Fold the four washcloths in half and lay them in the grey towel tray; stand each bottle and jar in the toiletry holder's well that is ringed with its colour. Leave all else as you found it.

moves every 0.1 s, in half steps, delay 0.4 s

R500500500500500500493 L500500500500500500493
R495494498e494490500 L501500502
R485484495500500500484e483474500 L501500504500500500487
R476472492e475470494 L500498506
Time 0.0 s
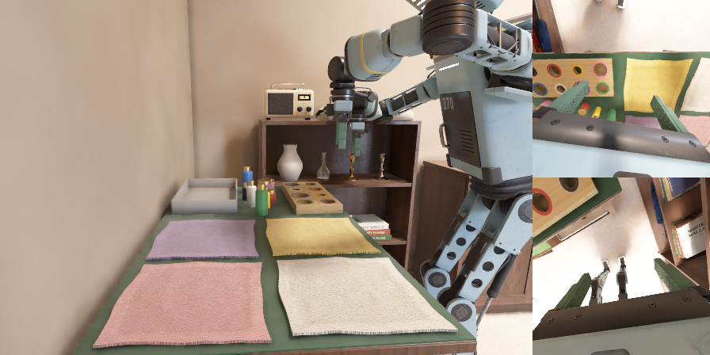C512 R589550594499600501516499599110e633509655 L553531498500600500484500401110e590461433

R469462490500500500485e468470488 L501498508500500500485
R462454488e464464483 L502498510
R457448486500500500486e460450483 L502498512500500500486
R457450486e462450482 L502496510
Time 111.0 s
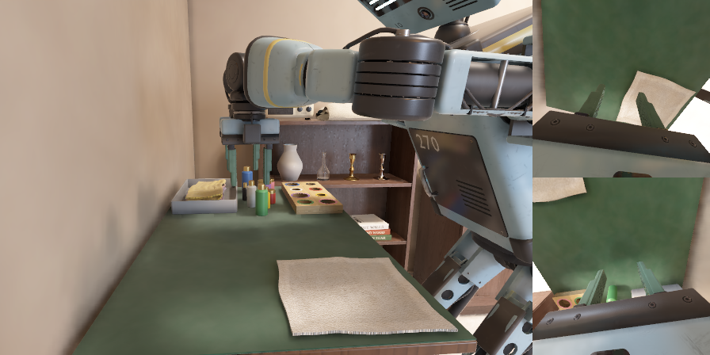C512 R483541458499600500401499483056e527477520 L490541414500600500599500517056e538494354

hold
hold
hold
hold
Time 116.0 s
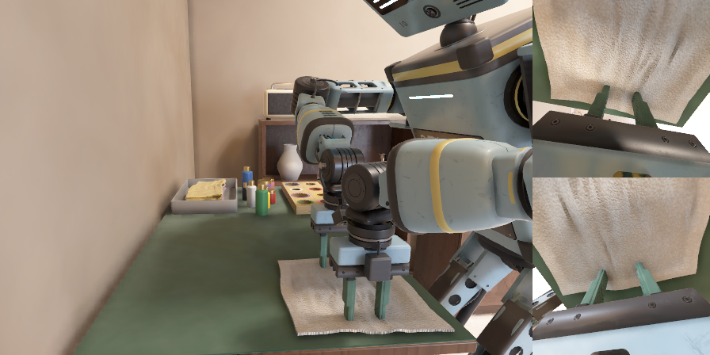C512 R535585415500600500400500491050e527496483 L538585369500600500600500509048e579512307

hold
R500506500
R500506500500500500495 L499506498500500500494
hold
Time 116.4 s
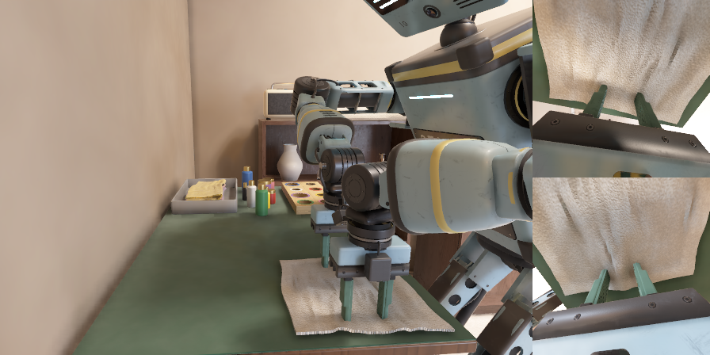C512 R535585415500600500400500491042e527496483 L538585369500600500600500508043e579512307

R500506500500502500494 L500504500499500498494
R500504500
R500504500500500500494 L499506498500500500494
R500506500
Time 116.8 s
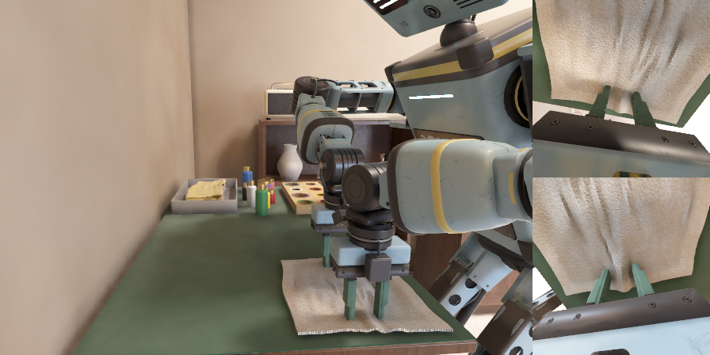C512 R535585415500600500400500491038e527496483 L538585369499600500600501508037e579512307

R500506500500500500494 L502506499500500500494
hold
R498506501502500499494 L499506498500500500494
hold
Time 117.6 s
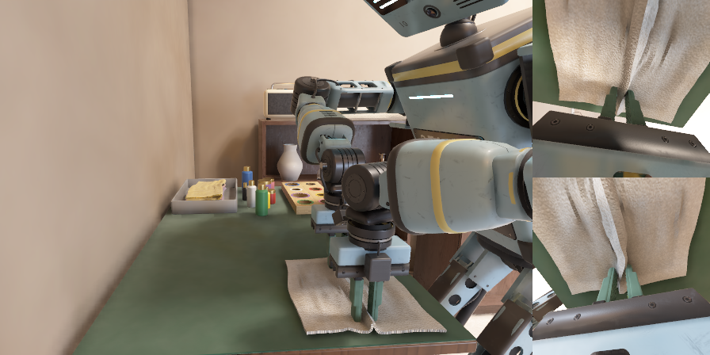C512 R535585415500600500400500492016e527496483 L538585369499600500600501508016e579512307

L499506498
hold
hold
R500506500501498497490 L499506498500500500490
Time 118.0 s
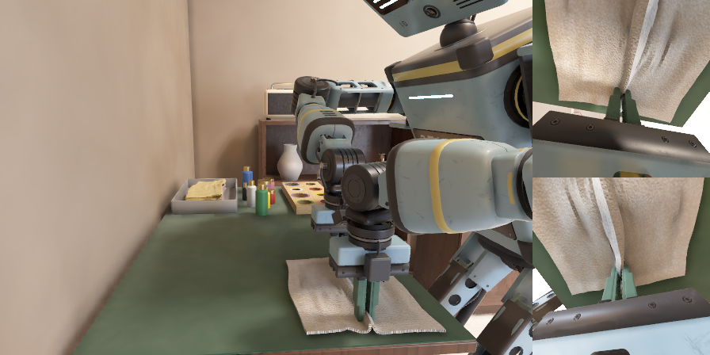C512 R535585415499600500400499492006e527496483 L538585369500600500600500508006e579512307

hold
R501506502500500500500
hold
hold
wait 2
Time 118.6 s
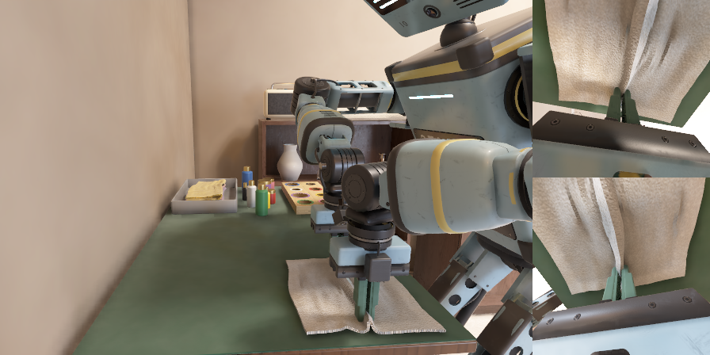C512 R535585415500600500400500492004e527496483 L538585369500600500600500508004e579512307

R500496500 L499494498
R501484502 L499484498
R500470500 L500470500
R500460500 L500460500
R500454500 L500452500
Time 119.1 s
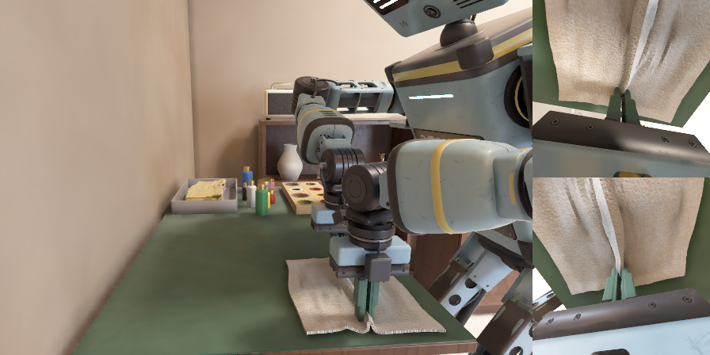C512 R535585415500600500400500492004e527496483 L538585369500600500600500508004e579512307

R498450501 L500448500
R500448500e501466508 L500446500
R500448500e502464506 L500448500
R500448500e502470506 L500448500
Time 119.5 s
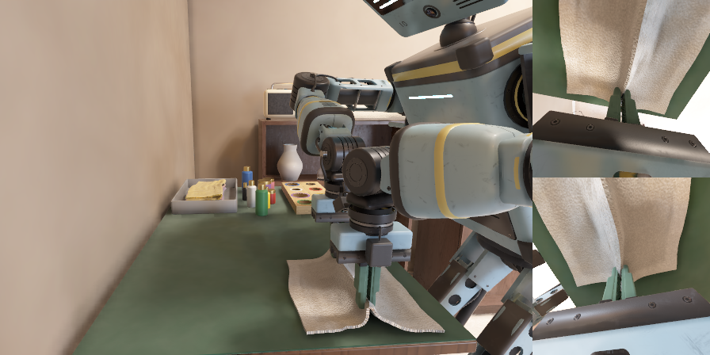C512 R535577415500600500400500492004e527492485 L538577369500600500600500508004e580509306

R500448500e503470508 L500448500
R498446501e504468505 L500446500
R498450501 L498448501
R495452504502500499500 L495452504
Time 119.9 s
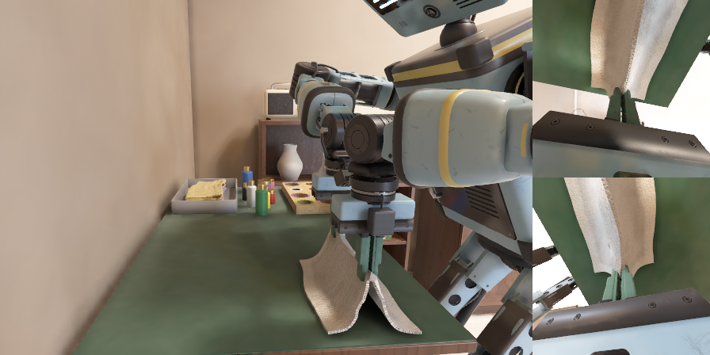C512 R535565415500600500400500492004e527485487 L538565369500600500600500508004e580504305

R489456506 L490456508
R481464511 L481462513
R473470518 L475468520e470482517
R466474525 L466474525
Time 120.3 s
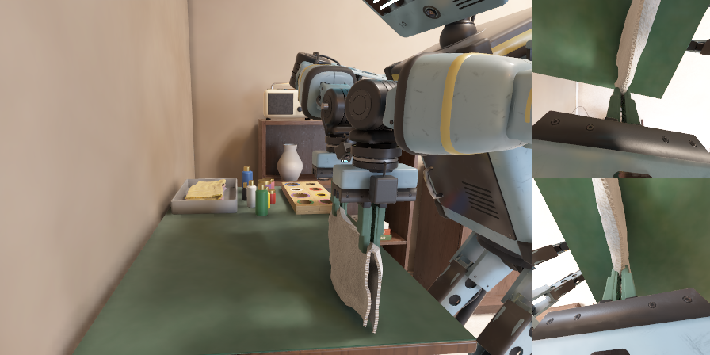C512 R535554415500600500400500492004e527478489 L538554370500600500600500508004e579500305

R463478526 L463480528
R461482527 L461482529
R459480528 L461480529
R461480529e501490532 L461480529
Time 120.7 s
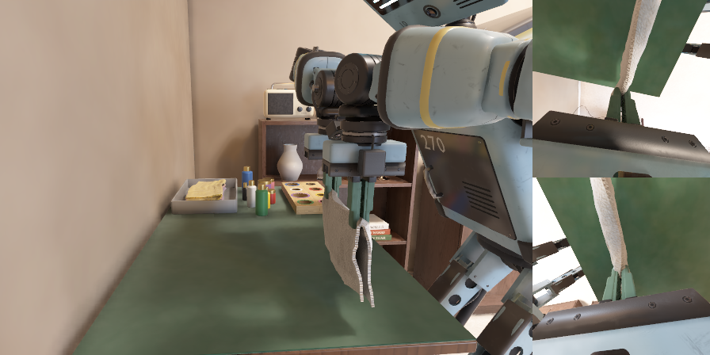C512 R529547419500600501400500492004e527475493 L532546373500600500600500508004e573497309

R460480529e502488529 L460480529
R459480528 L460480529
R459480528 L461480529
R459478528 L461480529
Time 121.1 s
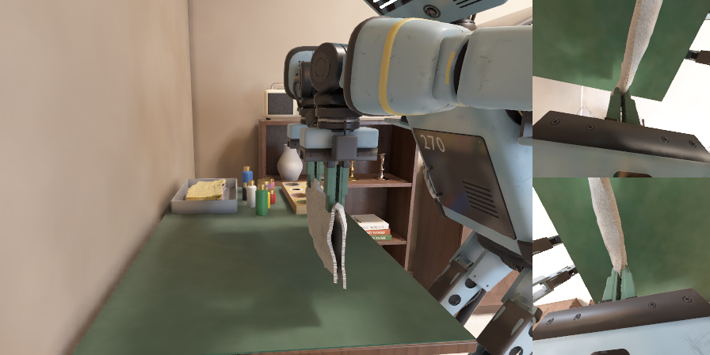C512 R521542425500600501400500492004e527474500 L524542380500600500600500508004e564495315

R461480529 L462480531
R461480529 L462480531
R459480528 L461480529
R459480528 L460480529e472480540
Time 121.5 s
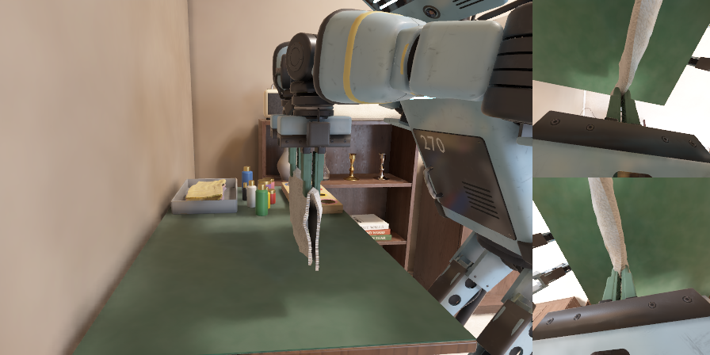C512 R512538431500600501400500492004e527473505 L515538386500600500600500508004e557494323

R459480528 L460480529
R461480529e503494514 L461480529
R461480529e505490513 L461480529
R459480528 L461480529
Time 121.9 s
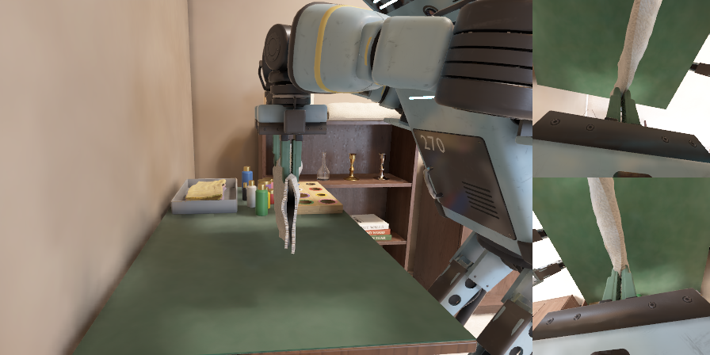C512 R503533438500600501400500492004e527473509 L506533392500600500600500508004e550491331

R459480528 L463480528
R464480524 L465480526
R468484522 L468484524
R473486518 L475488520
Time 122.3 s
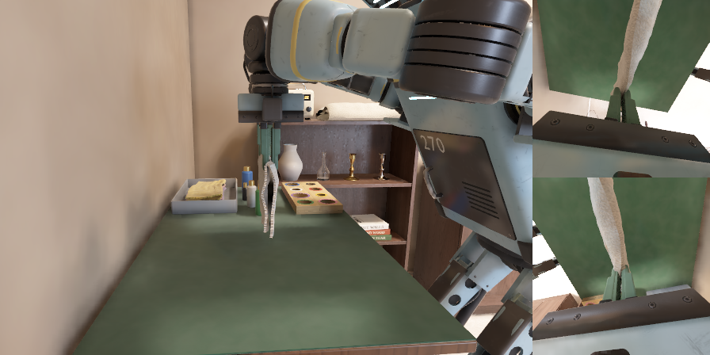C512 R494529444500600501400501492004e528471512 L498529399500600500600500508004e545488340

R481490513 L481490513
R490494508 L489494506
hold
L500500500
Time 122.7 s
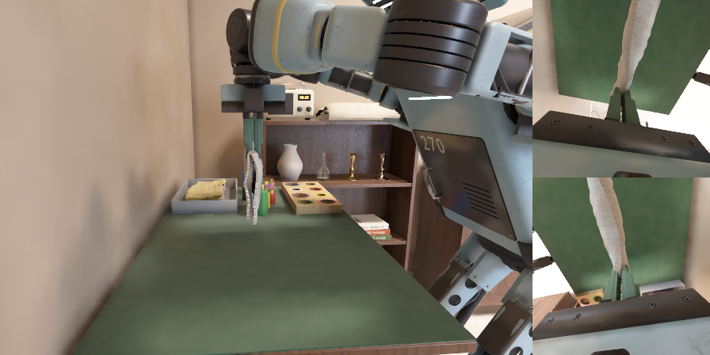C512 R487525449500600501400500492004e528471513 L491525404500600500600500508004e541486348

hold
R500502500498500501500
hold
R500500500
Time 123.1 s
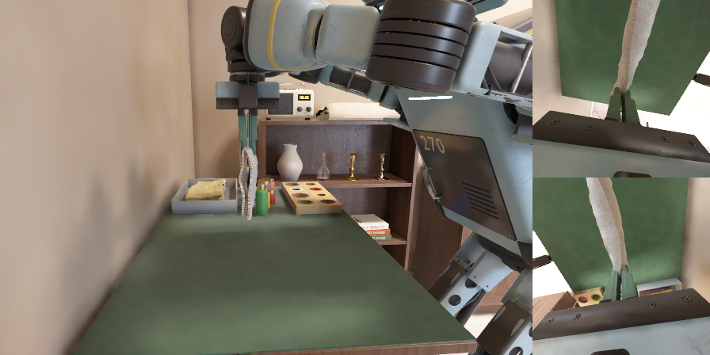C512 R486524450500600501400500492004e528471513 L489525405500600500600500508004e541485350

hold
hold
hold
hold
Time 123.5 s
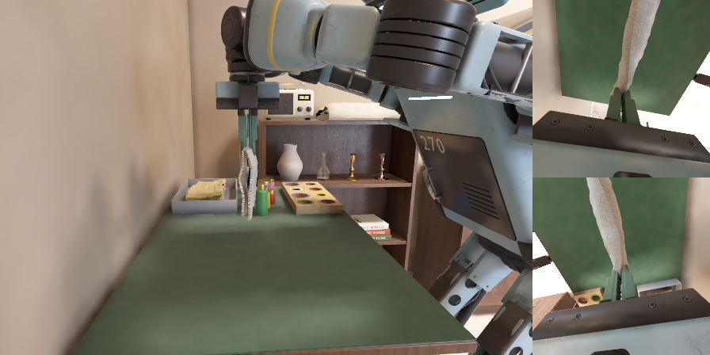C512 R486525450500600500400500492004e528471514 L489525405500600500600500508004e541485350

hold
B500499500
B501496499
B503492499
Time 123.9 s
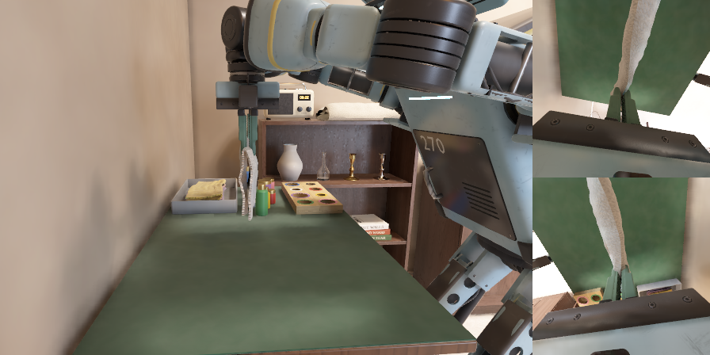C512 R486525450500600500400500492004e528471513 L489525405500600500600500508004e541485350

B504488498
B505485498
B506481497
B507478496
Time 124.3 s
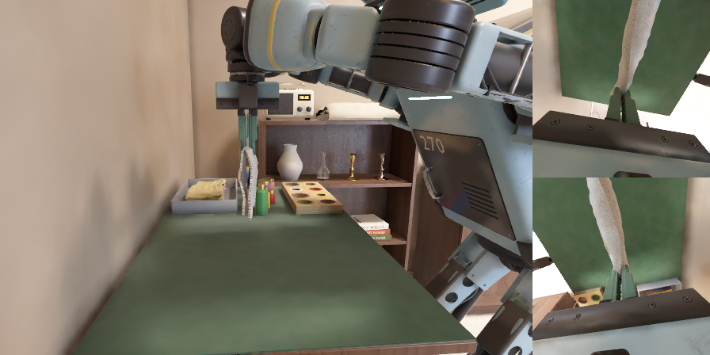C512 R485524451500600500400500492004e528471515 L489525406500600500600500508004e540485352

B508475496
B509472496
B509469495
B510467495
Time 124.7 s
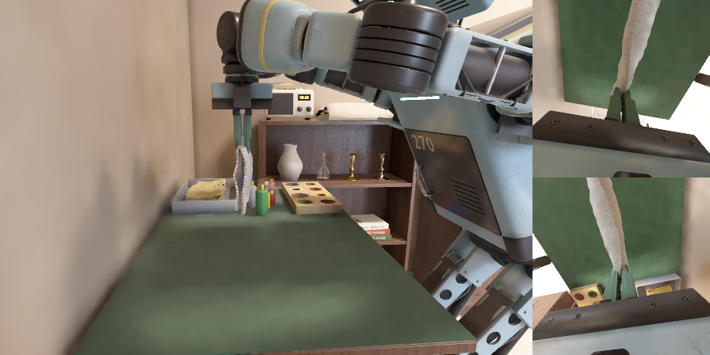C512 R482525460500600500400500493004e525471524 L485525415500600500600500507004e536485360

B511466495
B511464494
B511463494
B512462494
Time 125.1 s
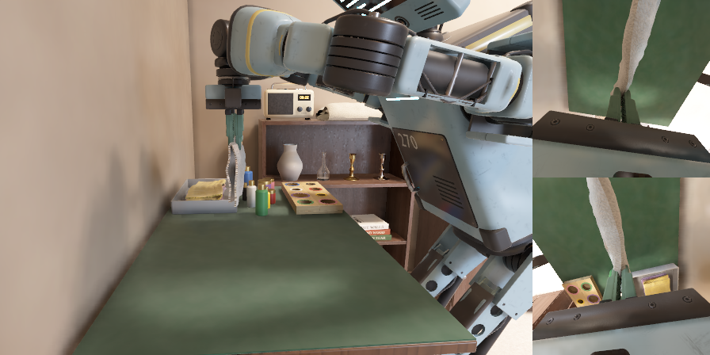C512 R477525476500600500400500494004e521471538 L480525430500600500600500506004e529485374

B512462494
B512461494
B512462494
B512463494
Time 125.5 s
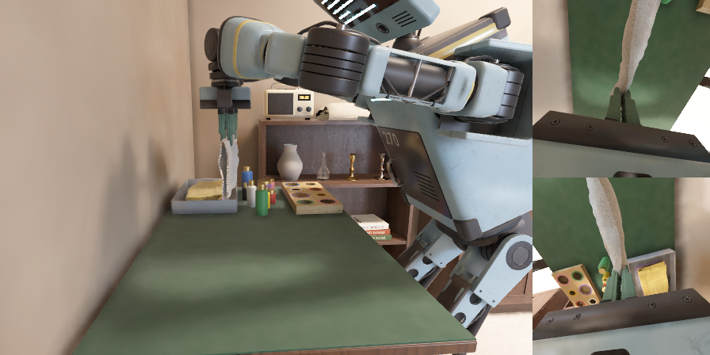C512 R472525494500600500400500496004e516471556 L473525449500600500600500504004e522485392

B511464494
B511466494
B510467495
B510469495
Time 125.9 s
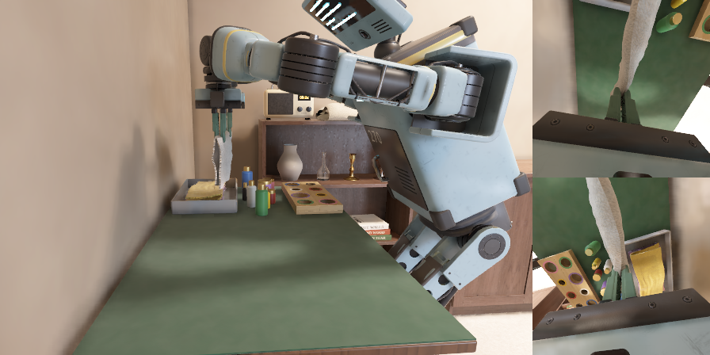C512 R466525513500600500400500498004e512471574 L467525468500600500600500502004e514485410

B509472496
B508475496
B507478496
B506481497
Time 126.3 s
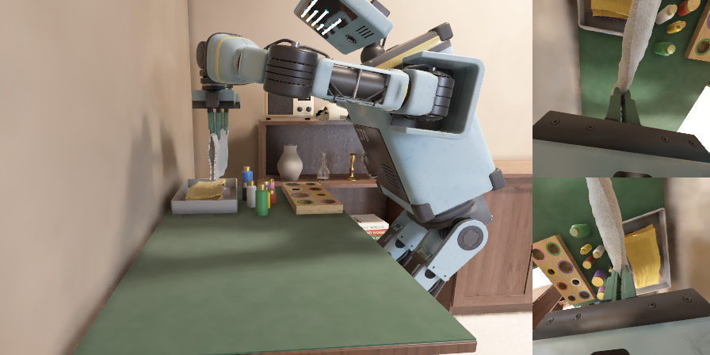C512 R461525530500600500400500499004e508471590 L461525485500600500600500501004e508485426

R502500499500502500500 B505484498
B504488498
B502492498
hold
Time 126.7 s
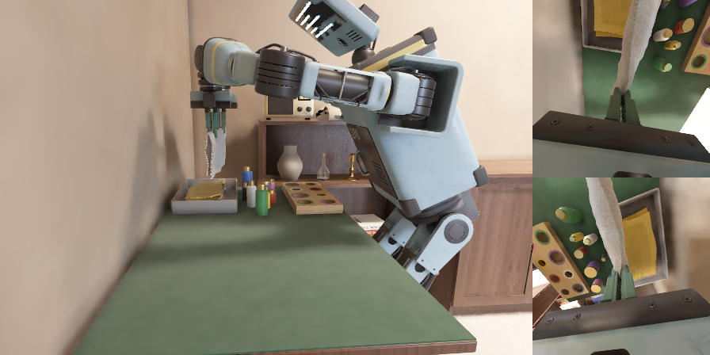C512 R458525542500600500400500500004e506471601 L458525496500600500600500500004e504485437

hold
hold
hold
R498500501
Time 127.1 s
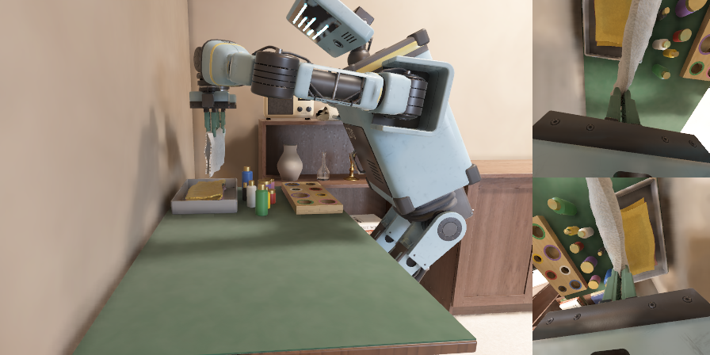C512 R457525546500600500400500501004e505471605 L457525501500600500600500499004e502485441

hold
hold
hold
hold
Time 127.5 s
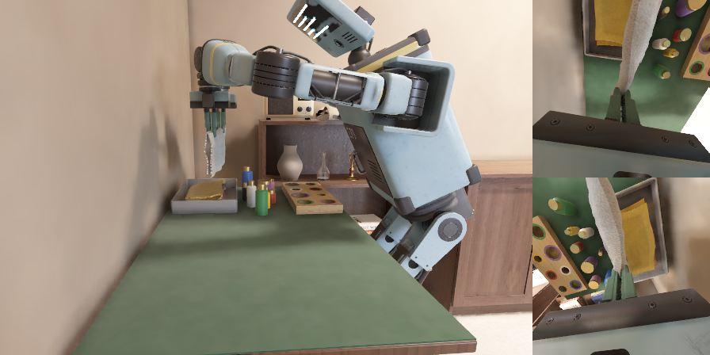C512 R457525546500600500400500501004e505471605 L457525500500600500600500499004e503485441

hold
hold
hold
hold
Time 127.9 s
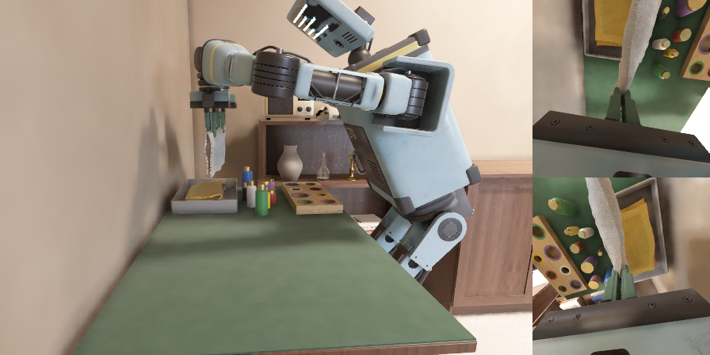C512 R457525546500600500400500501004e505471605 L457525500500600500600500499004e503485441

hold
hold
hold
hold
